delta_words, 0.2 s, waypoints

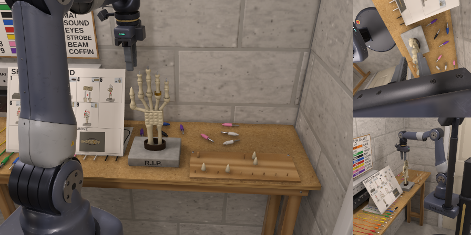R -137 340 907, 1 100 0, 18 0 98, 25. Base. Camera 674, 0 50 87, 100 1 0

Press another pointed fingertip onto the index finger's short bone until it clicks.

R right 33 up 29 near 6 cw 4 B500500500
